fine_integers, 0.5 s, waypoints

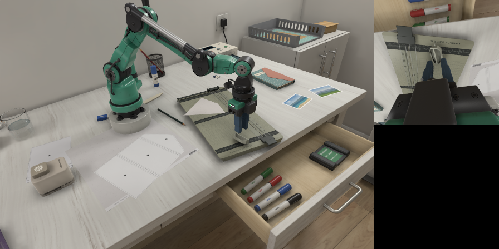R 394 -94 823, 0 0 -100, -66 -76 0, 16. Camera 392 -654 1230, -22 79 -58, 97 21 -9
39374,-9383,82303,-29425,10994,-18,1600

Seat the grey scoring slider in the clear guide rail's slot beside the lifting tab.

39421,-9295,79246,-29521,10743,-15,1600
